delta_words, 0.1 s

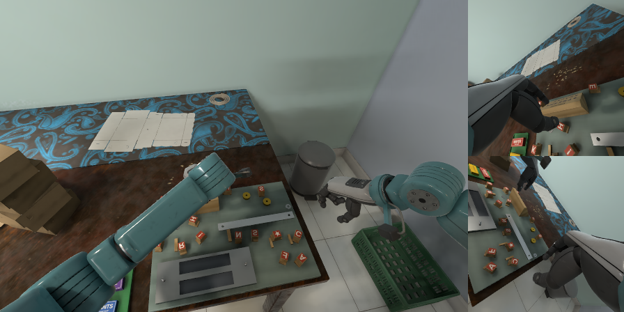R 244 485 281, 1 100 -1, -59 2 81, 21, tips 15 22 124, 15 72 126, 6 43 75. L -93 518 355, -1 100 0, 60 1 -80, 20, tips 15 -22 124, 15 -71 125, 6 -43 74. Base. Camera 1419, 0 72 70, 100 0 0

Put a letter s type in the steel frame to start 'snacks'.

R left 16 down 36 away 9 tipaway 1 ccw 18 close 1t500500500i500499499m500500499 L right 50 down 27 near 20 cw 11 tipright 1 open 1t500501500i499500500m500500500 B500500500
